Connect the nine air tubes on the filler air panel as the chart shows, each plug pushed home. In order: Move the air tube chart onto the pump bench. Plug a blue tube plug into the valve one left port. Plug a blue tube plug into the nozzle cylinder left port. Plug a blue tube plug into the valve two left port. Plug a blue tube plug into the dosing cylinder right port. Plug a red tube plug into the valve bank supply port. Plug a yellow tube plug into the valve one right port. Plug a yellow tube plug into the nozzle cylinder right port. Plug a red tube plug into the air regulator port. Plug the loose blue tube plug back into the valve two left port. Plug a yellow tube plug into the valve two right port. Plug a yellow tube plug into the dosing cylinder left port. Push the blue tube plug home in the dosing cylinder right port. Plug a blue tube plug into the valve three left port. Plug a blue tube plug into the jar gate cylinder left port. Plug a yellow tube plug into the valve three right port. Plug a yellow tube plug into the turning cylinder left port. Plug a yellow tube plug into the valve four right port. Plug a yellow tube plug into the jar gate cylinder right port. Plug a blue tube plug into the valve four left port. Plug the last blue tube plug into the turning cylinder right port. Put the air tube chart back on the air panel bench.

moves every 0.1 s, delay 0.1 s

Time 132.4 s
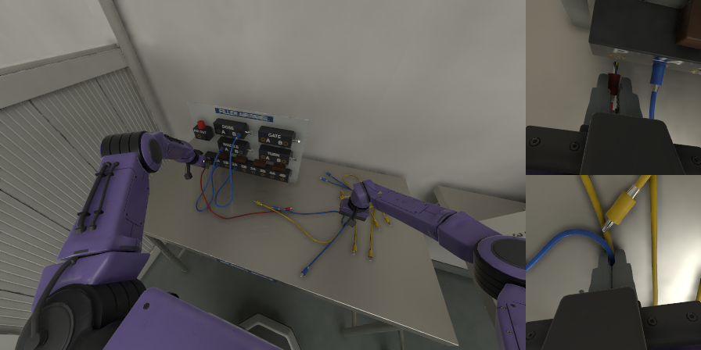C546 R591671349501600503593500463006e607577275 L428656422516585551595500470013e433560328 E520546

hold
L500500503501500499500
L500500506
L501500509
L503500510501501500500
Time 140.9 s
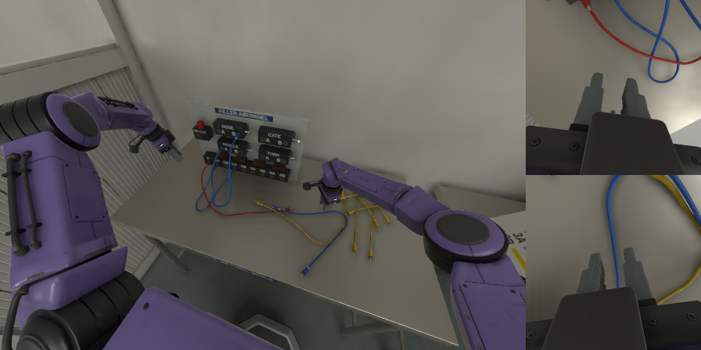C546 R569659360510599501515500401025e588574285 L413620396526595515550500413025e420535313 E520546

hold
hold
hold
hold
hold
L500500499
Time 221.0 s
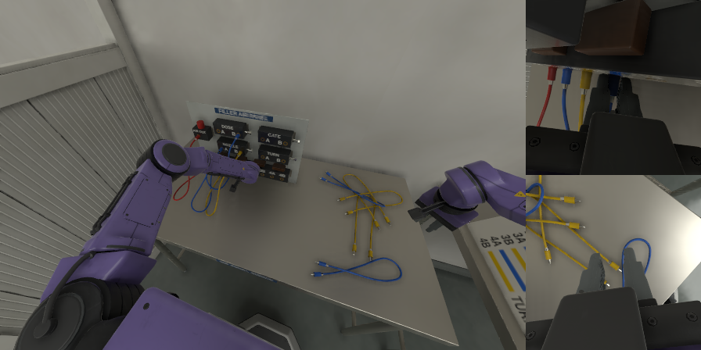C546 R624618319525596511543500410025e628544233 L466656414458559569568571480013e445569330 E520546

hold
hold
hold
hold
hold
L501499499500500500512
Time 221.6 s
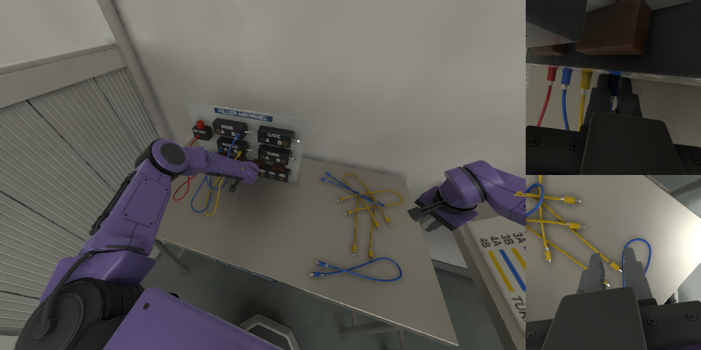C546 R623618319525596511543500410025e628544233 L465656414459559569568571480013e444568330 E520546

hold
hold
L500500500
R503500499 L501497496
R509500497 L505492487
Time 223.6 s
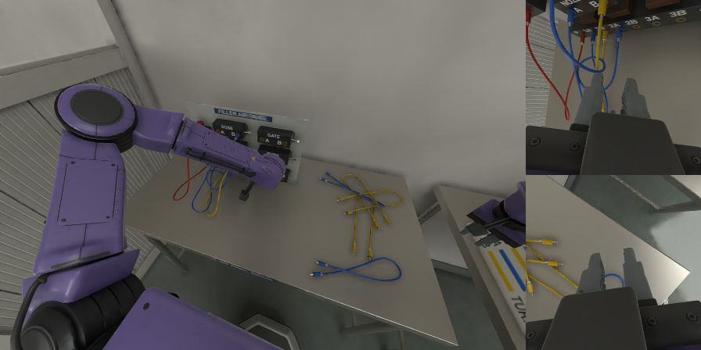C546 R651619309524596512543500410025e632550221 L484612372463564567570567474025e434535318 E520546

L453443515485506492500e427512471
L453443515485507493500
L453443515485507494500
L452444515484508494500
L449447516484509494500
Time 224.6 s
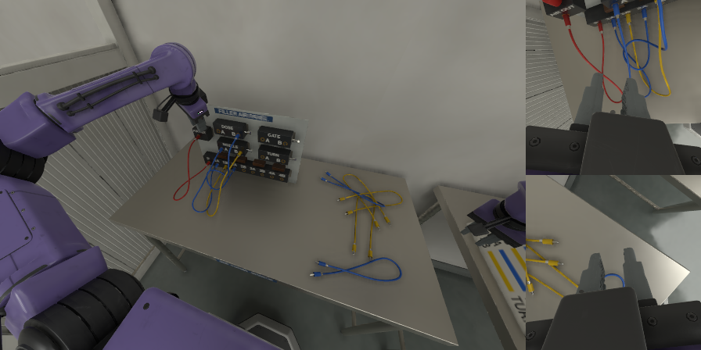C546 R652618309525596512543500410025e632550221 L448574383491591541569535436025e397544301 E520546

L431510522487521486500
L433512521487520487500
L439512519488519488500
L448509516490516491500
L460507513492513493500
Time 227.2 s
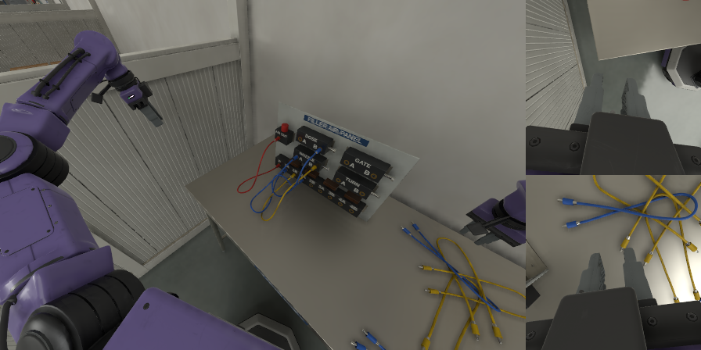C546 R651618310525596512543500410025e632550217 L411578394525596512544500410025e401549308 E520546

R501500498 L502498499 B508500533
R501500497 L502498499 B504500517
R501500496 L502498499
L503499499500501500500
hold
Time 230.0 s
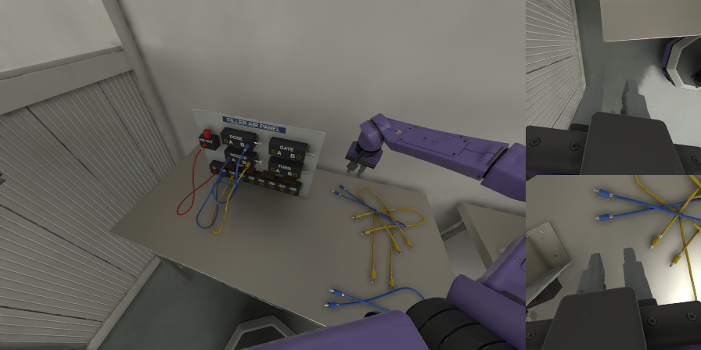C546 R591619374515596523583500444025e620551288 L341578324515596523583500445025e376549243 E489546

R538545475487545505500e498505506
R549556466484559504500e497507508
R558561456482572501500e497511510
R565561447481581497500e497512510
R570557440481588491500e497513510
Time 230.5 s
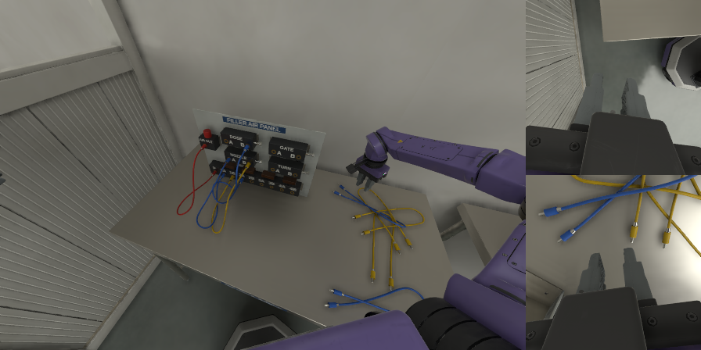C546 R605635365515599498541492409025e620553291 L341578324515596523583500445025e376549243 E489546

R571550437483590484500e497513510
R570541437484589478500e497513509
R566531441485584474500e497513507
R560521447487576472500e498514508
R552514455489566473500e498512506
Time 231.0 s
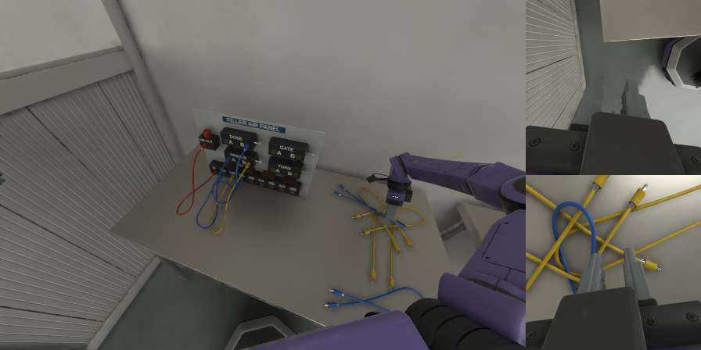C546 R631653343507592461433476430025e619558294 L341578324515596523583500445025e376549243 E489546

R542508464492554476500e498508505
R532504473494540481500
R521501483496525487500
R511500491498513492500
hold
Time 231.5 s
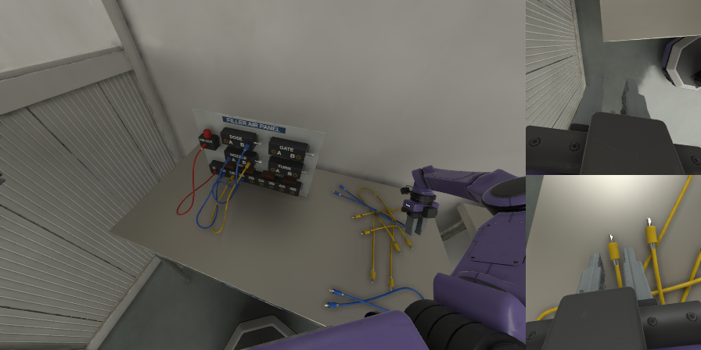C546 R647657329501585448400497493025e618562296 L341578324515596523583500445025e376549243 E489546

hold
hold
hold
R500506498502498500496
R499512496505496500500
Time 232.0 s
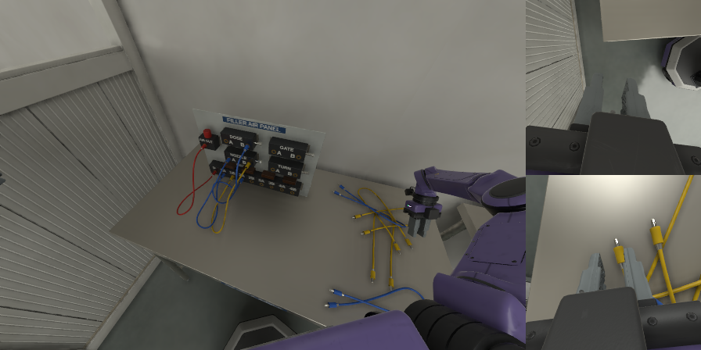C546 R648657329501585447400500498025e618562296 L341578324515596523583500445025e376549243 E489546

R498518494507493501500
R496520493509492501500
R497520493509492501500
R499518495508493501500
R502514498506495501500
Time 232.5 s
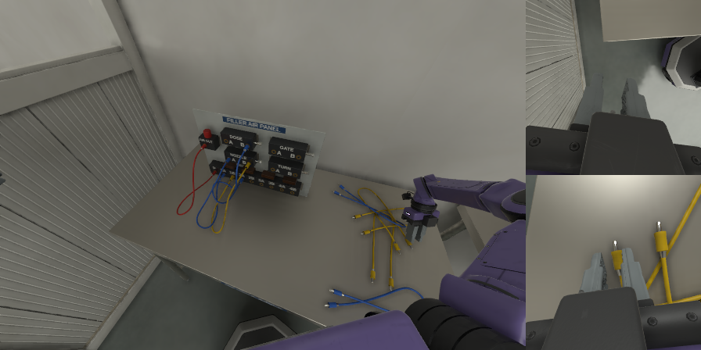C546 R647664326505589455401500490021e622561291 L341578324515596523583500445025e376549243 E489546

R505510501
R504509504
R502509506
R500507505
hold
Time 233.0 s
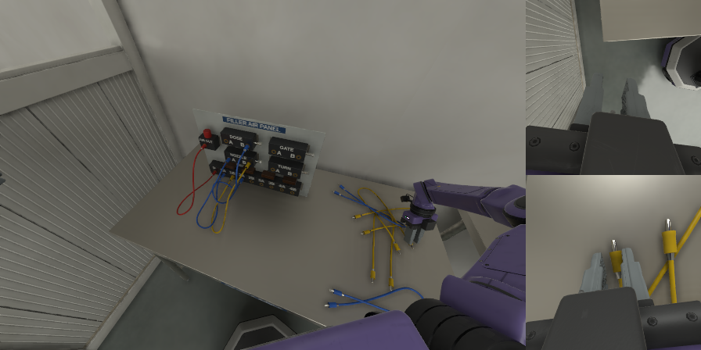C546 R648668327505591459401500486021e623563289 L341578324515596523583500445025e376549243 E489546

hold
hold
hold
hold
R500501500500500500479
hold
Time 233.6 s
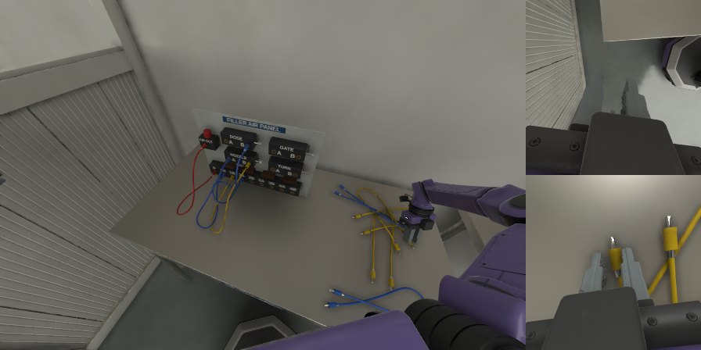C546 R648668328505591459401500486021e623564290 L341578324515596523583500445025e376549243 E489546

hold
hold
R499499500
R495494502
R488486504
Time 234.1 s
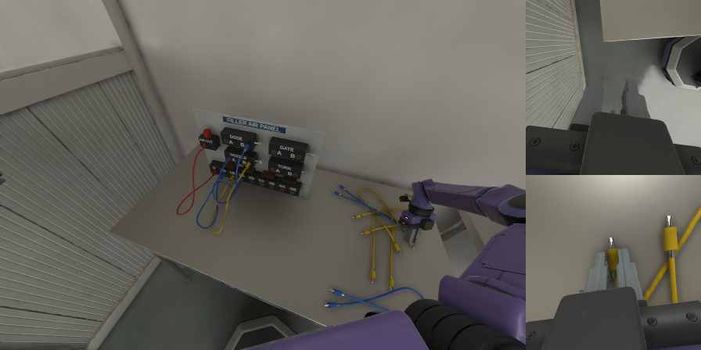C546 R648668328506591459401500486013e623564290 L341578324515596523583500445025e376549243 E489546

R477475507500498499500
R465467510500495498500
R452466513500487496500e487463504
R442470516500478493500
R436479518501470491500
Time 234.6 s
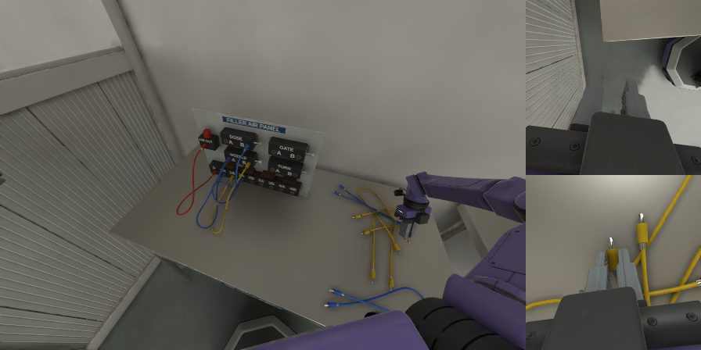C546 R639660330509591460402501482013e622557289 L341578324515596523583500445025e376549243 E489546

R432487519502465490500
R430492520503462489500
R429495520505461490500
R428495521506460490500
R427496522507460491500
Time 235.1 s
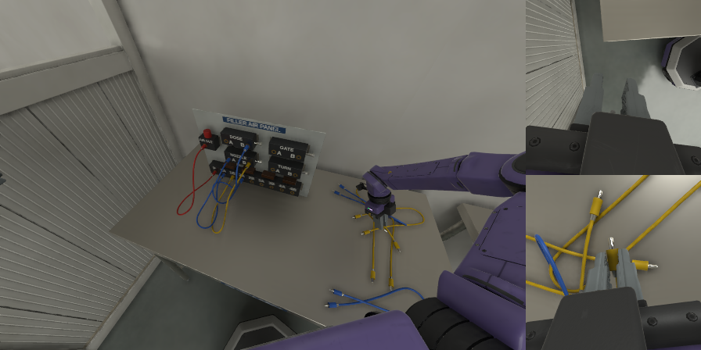C546 R614655337536589472419515443013e610545297 L341578324515596523583500445025e376549243 E489546

R426496522508460492500
R425496523509460493500
R424495523510460494500
R424495523510460494500
R422495523511460496500
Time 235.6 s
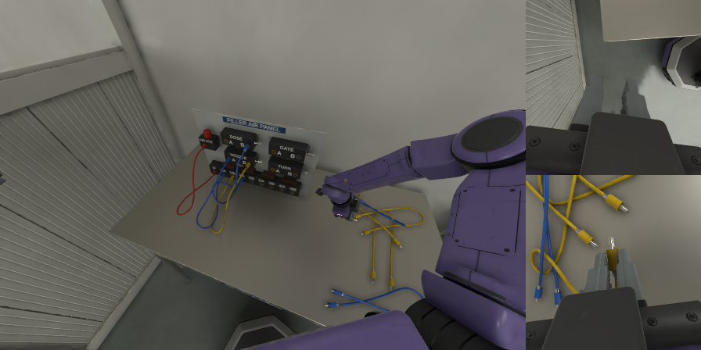C546 R587653346553585505460530413013e592538307 L341578324515596523583500445025e376549243 E489546

R421496523512459497500
R420495523512459498500
R419495523512460499500
R418495523512460501500
R418495522512460502500
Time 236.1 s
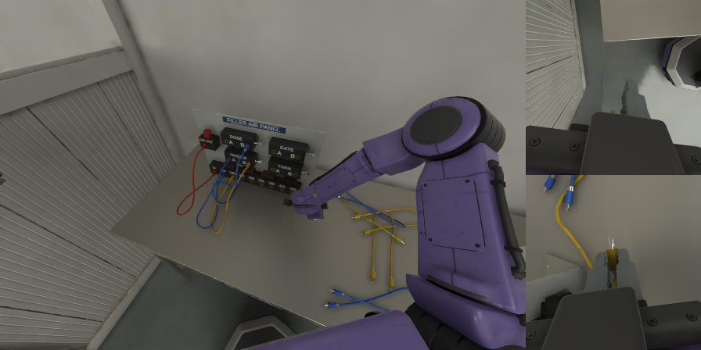C546 R558651355544579543510544411013e572536311 L341578324515596523583500445025e376549243 E489546

R417495521512460504500
R416494521512460505500
R415494520511460506500
R416494519510460507500
R415493519510460508500
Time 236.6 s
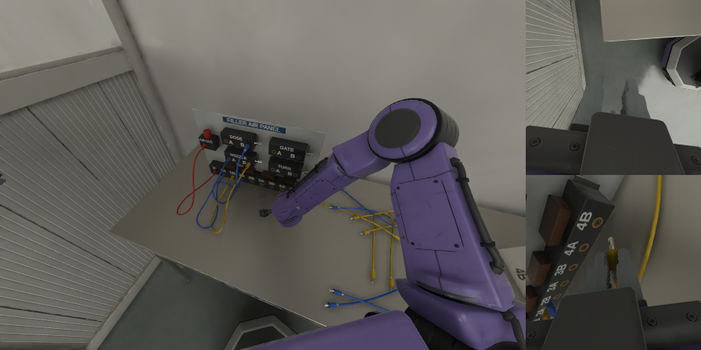C546 R527649362512571569548557434013e560537313 L341578324515596523583500445025e376549243 E489546

R417494520509461509500
R423499527508465509500
R433506536506470508500
R451515545504480506500
R468521550
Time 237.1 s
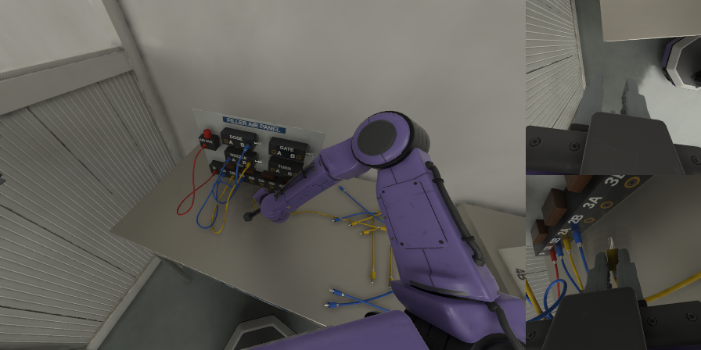C546 R496649370470562572566568469013e557545317 L341578324515596523583500445025e376549243 E489546

R483522545
R491518536
R496512523
hold
hold
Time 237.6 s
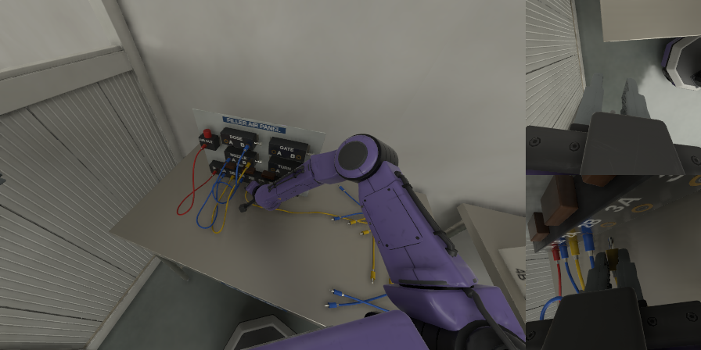C546 R486656385461560570567571477013e554558320 L341578324515596523583500445025e376549243 E489546

R502500503500500500500
hold
R501500501
hold
hold
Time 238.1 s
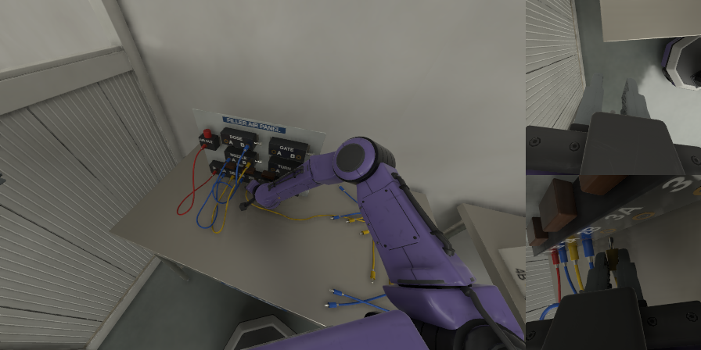C546 R486656386461560570567571477013e554559321 L341578324515596523583500445025e376549243 E489546

hold
R501500502501501500500
R502499504
R503499507
R504499508501500500500
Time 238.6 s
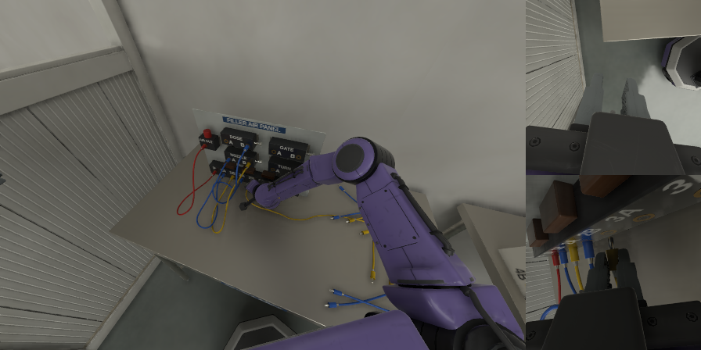C546 R487656387461560570567571477013e554559321 L341578324515596523583500445025e376549243 E489546

R504500509
R504500510
R505500511
R506500513
R506500515
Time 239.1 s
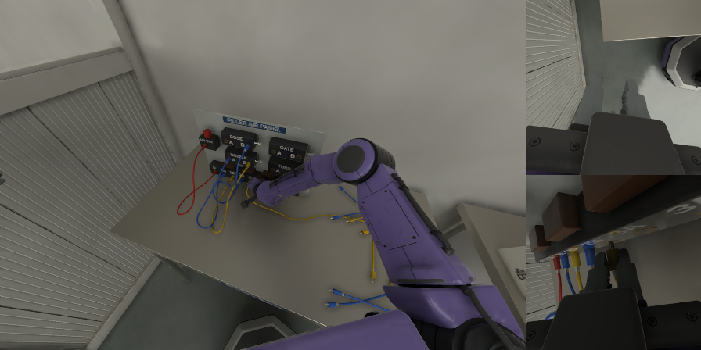C546 R488656390461559570567571478013e555560321 L341578324515596523583500445025e376549244 E489546

R506500515
R506500516
R506500517
hold
R505500512
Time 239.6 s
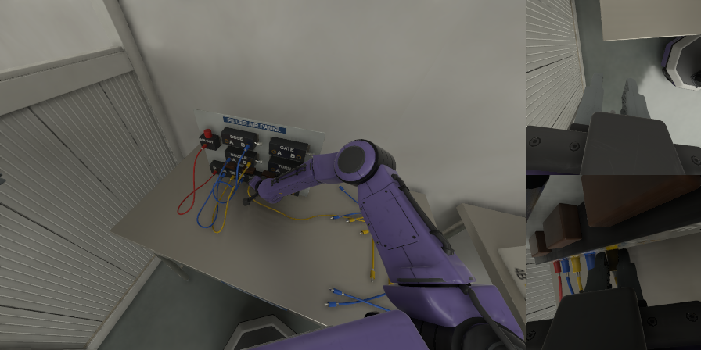C546 R489656393460560569567571477013e556561322 L341578324515596523583500445025e377549244 E489546

R503500507
R501500502
R501500501
hold
hold
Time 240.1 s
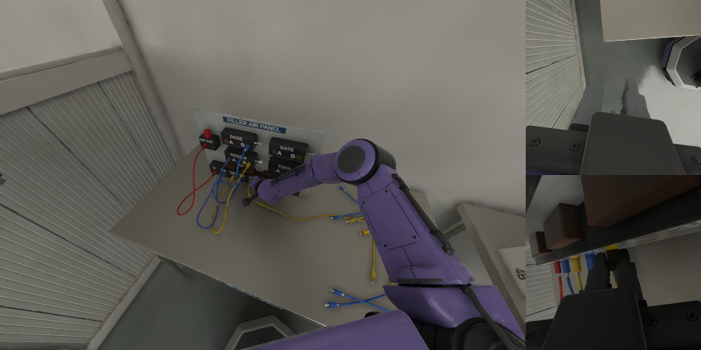C546 R488656392461560570567571477013e556561321 L341578324515596523583500445025e377549243 E489546

hold
hold
hold
R501500501500501500512
hold
hold
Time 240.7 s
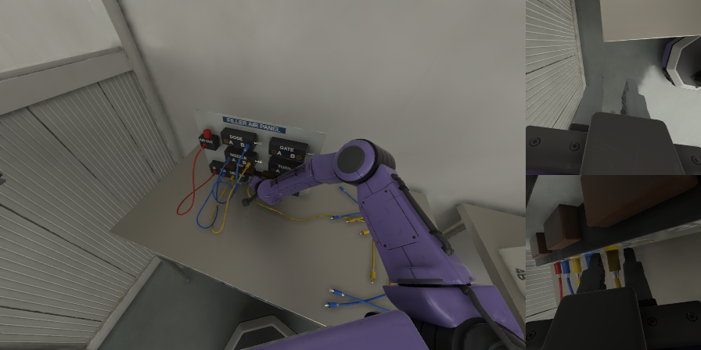C546 R488656392461559571567571477025e555561321 L341578324515596523583500445025e376549243 E489546

hold
R502497495
R505492487
R508485475
R510479464
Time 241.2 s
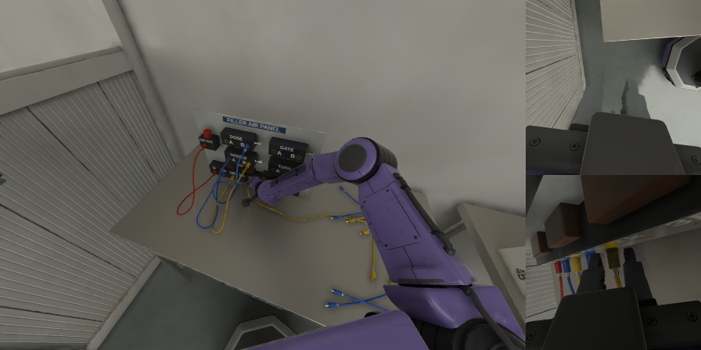C546 R489655390462559571567571477025e556560321 L341578324515596523583500445025e376549243 E489546

R514476453499502498500
R522476444498506495500
R532480439495512491500
R543485438492518487500
R552489438489523484500
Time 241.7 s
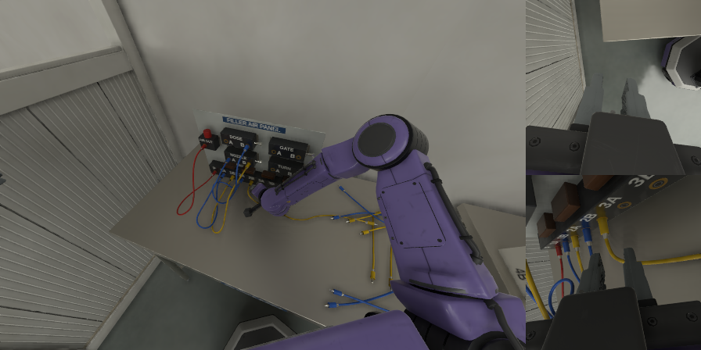C546 R496647372469563571568567471025e558545317 L341578324515596523583500445025e376549243 E489546

R557492438486526483500
R561493440484528483500
R564493444482530484500
R569492453480531485500
R574492466479531487500
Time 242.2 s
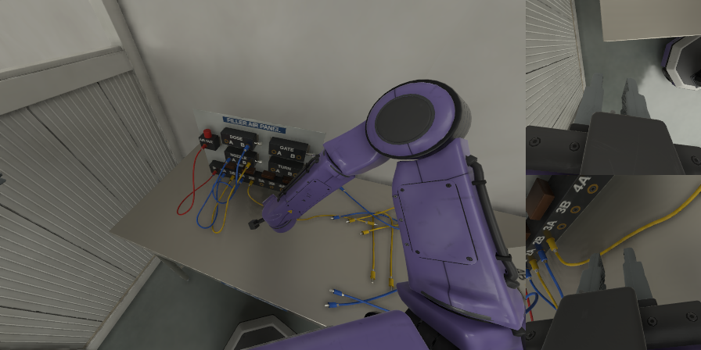C546 R518643350505577563564546439025e553528306 L341578324515596523583500445025e377549243 E489546

R578492478477531489500
R580492488477531491500
R577491493477530493500
R570492495478528495500
R558493495481524497500
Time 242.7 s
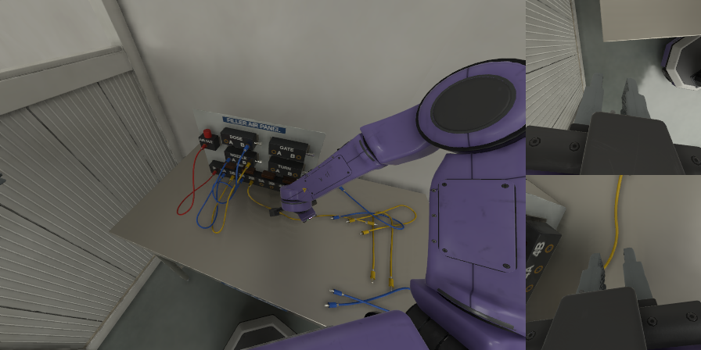C546 R546640343535588532539517409025e565522301 L341578324515596523583500445025e376549243 E489546

R545494496485519498500
R531496497489513499500
hold
R509499499497504500500
hold
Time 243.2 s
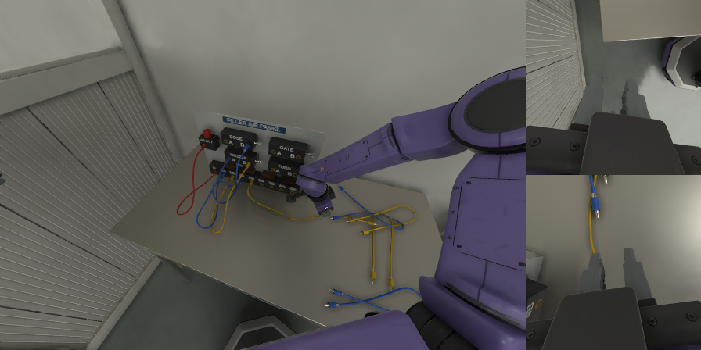C546 R561638342541591509519501402025e577524301 L341578324515596523583500445025e376549243 E489546

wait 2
R500500500
R505501501500501500500
R513502502500503499500
R528505503500507498500
R544508505500511497500
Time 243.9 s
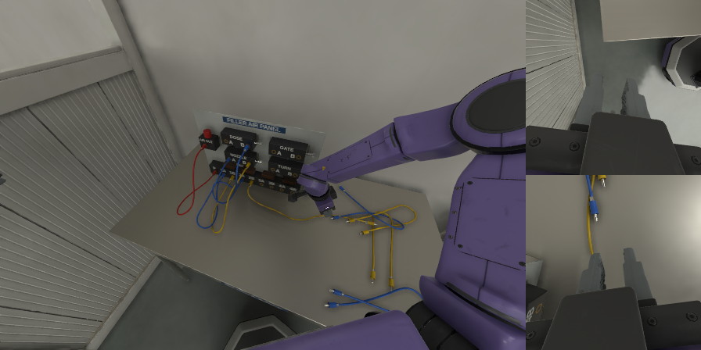C546 R562638342542591507517500401025e578524301 L341578324515596523583500445025e376549243 E489546

R559511506500515496500
R571513507500518496500
R578514507500519495500e522513502
R581514508500520495500
R581517508500520494500
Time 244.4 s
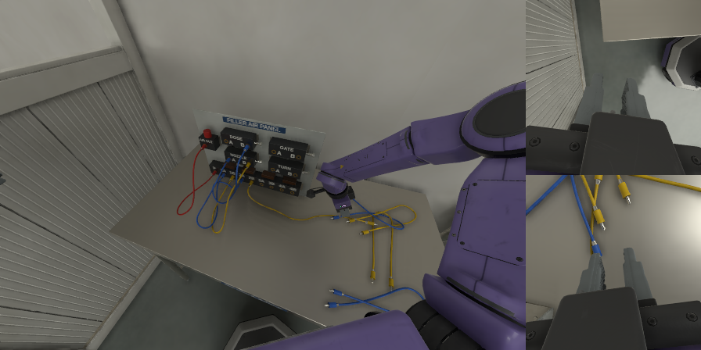C546 R583642345546589499499499400025e585528301 L341578324515596523583500445025e376549243 E489546

R578520507500520495500
R570528506499518495500
R559537505500515496500
R544540504500511497500
R531537503500508497500
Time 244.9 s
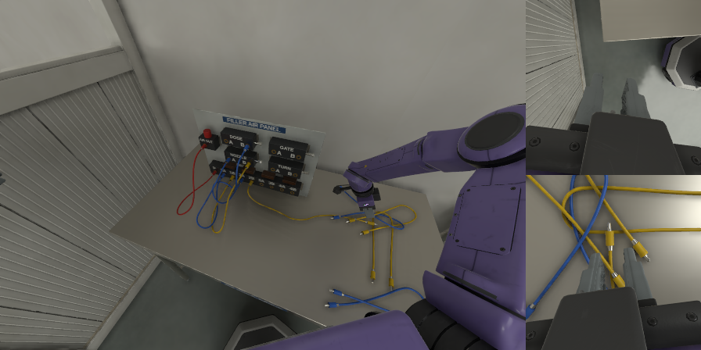C546 R610651348549586486474499403025e593537305 L341578324515596523583500445025e376549243 E489546

R519528502
hold
hold
hold
hold
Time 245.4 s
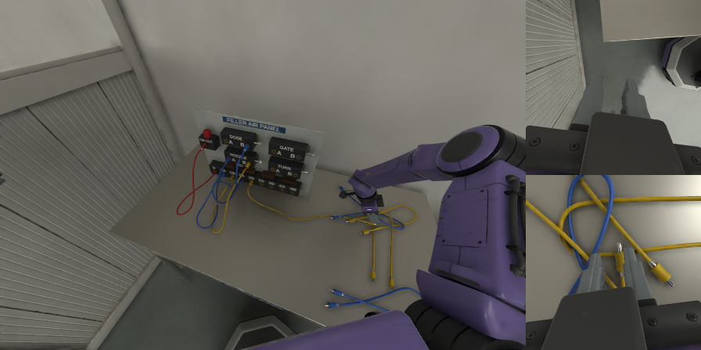C546 R619661348551584482467500405025e595546309 L341578324515596523583500445025e376549243 E489546

hold
R498502499499501498500
R496504497498502496500
R495505496497503493500
R494507495497504492500
R494509496497503492500
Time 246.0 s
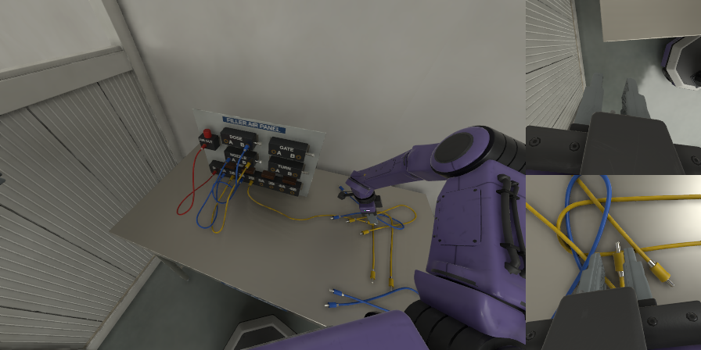C546 R618662348553583481466500406025e593548311 L341578324515596523583500445025e376549243 E489546

R495513496498503494500
R497514497
R499514498
R500510499
hold
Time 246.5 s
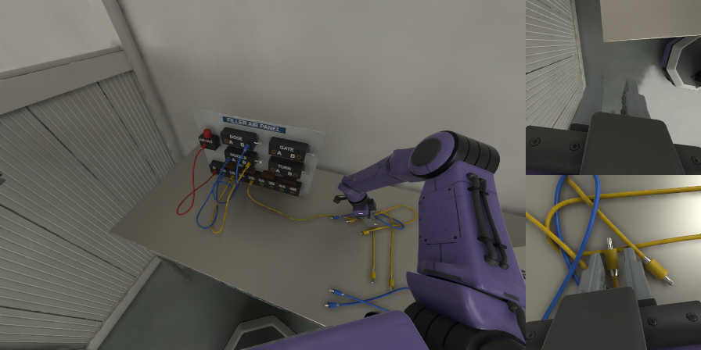C546 R616666347558578477463500407025e588552315 L341578324515596523583500445025e376549243 E489546

hold
hold
hold
R498500503499501499500
R496499505499502498500
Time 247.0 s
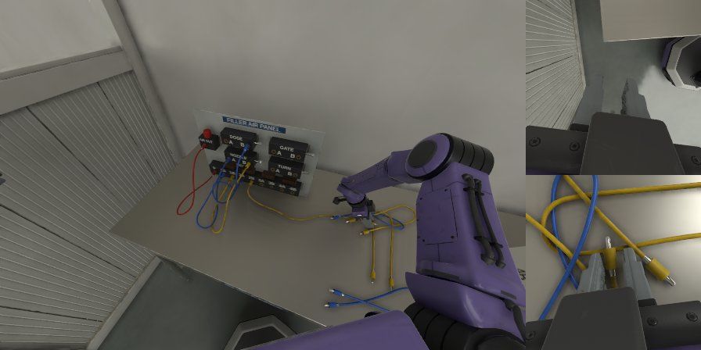C546 R616668347558578477463500407025e588554315 L341578324515596523583500445025e376549243 E489546

R496500505
R497500503499501498500
R498501501
hold
hold
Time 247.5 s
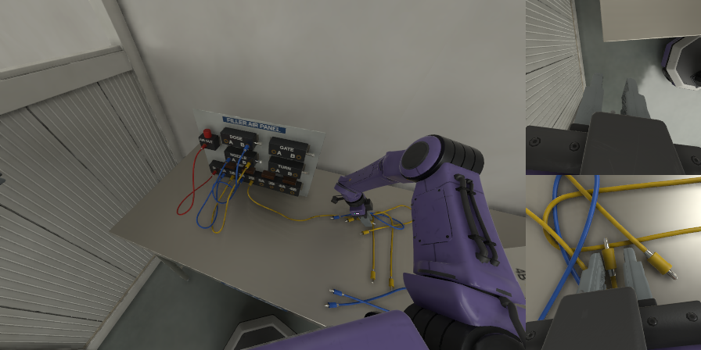C546 R615668348560576475461500408025e586555316 L341578324515596523583500445025e376549243 E489546

hold
hold
hold
hold
R501501500502500503500e502496498
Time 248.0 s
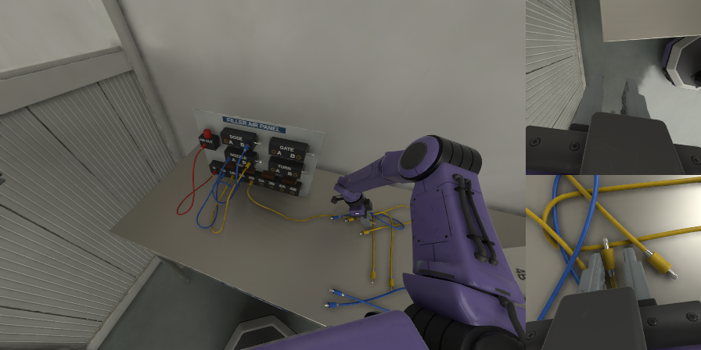C546 R615668348560576475461500408025e586555316 L341578324515596523583500445025e376549243 E489546

R501502500503500505500e508496496
R501503500504500508500
R501503500503500508500
R501503500503499507500
hold
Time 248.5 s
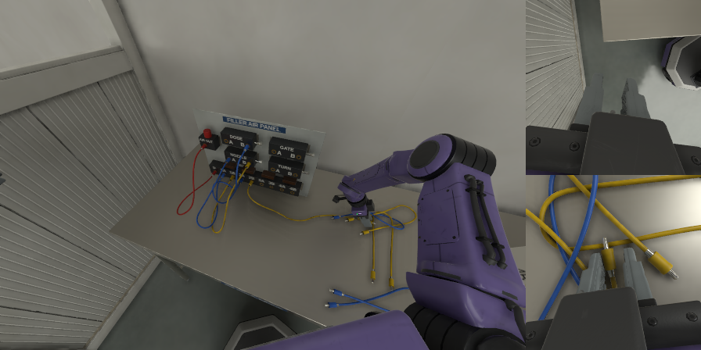C546 R616668348554581477461500408025e589554315 L341578324515596523583500445025e376549243 E489546

hold
hold
hold
R500500500500500500475
hold
hold
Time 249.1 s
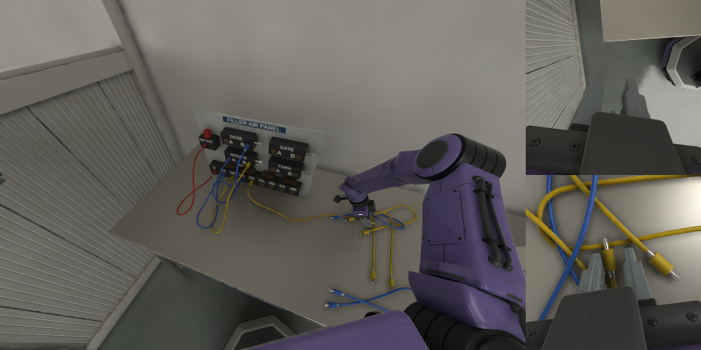C546 R616669348552583479462500408020e591553314 L341578324515596523583500445025e376549243 E489546

hold
R499499499
R496493495
R491485491
R481477485500498500500
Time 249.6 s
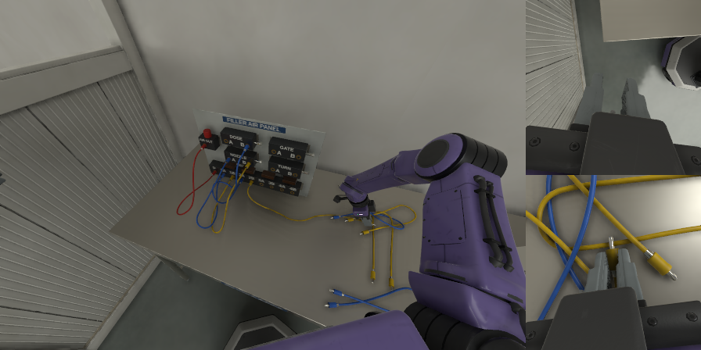C546 R615668347552583479462500407013e591553313 L341578324515596523583500445025e376549243 E489546

R470472481501496501500
R457474479502492502500
R447478480503489503500e482466490
R440481482504486503500
R437482485504485502500
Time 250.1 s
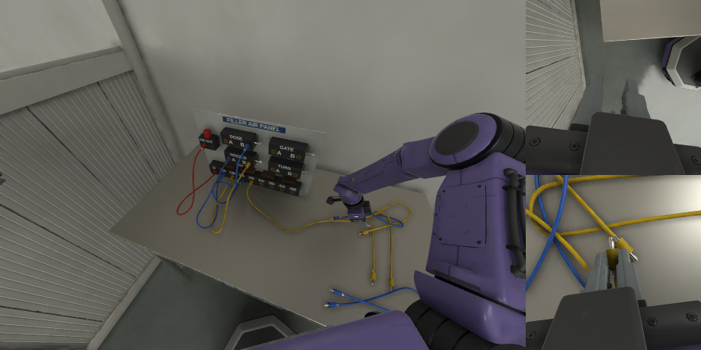C546 R602659341552584486470502405013e589541310 L341578324515596523583500445025e376549243 E489546

R436480489504485502500
R435477493504486501500
R436474498504487500500
R436473502504488499500
R437471505505488498500
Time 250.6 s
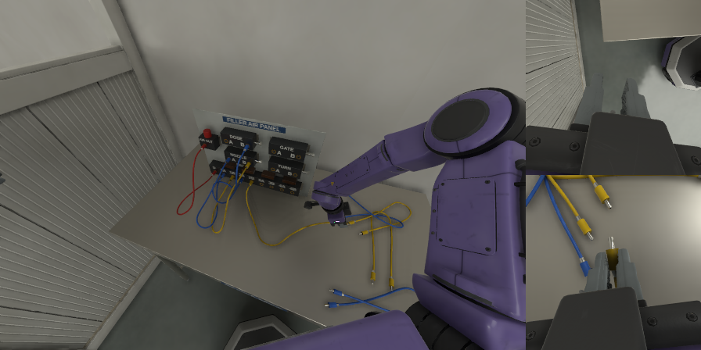C546 R578651337552585500488507401013e578532307 L341578324515596523583500445025e376549243 E489546

R437471506505488498500
R437470506505488498500e462484491
R437470506505488498500
R437470506504488498500
R437470506504488498500
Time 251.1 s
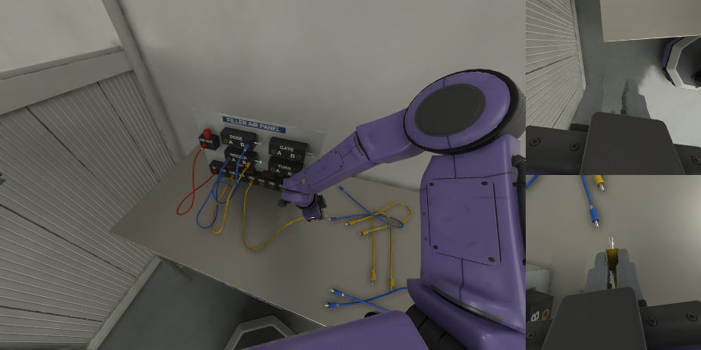C546 R554640339553583514504514401013e565525304 L341578324515596523583500445025e376549243 E489546

R437471507505488499500
R437471507505488499500
R437470508505487499500
R437468510504486499500
R438466513503482500500e473493485
